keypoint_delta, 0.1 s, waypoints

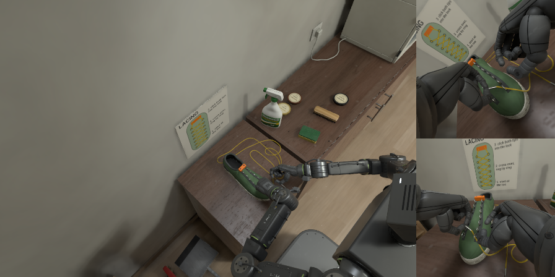R 174 1196 457, -66 62 -42, -62 -13 77, 4, tips 14 27 90, 15 52 92, 6 36 62, -8 34 55, -18 33 50. L 127 1207 427, -13 98 12, 55 17 -82, 0, tips 14 -32 90, 16 -44 91, 6 -37 55, -8 -35 48, -18 -34 44. Base. Camera 1295, -9 86 50, 99 10 0

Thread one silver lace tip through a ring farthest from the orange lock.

R498488494495508516501507509t500500500i500500500m500500500r500500500l500500500 L494495497506501504505501503t501497499i501502498m500500500r500500500l500500500 B500500500
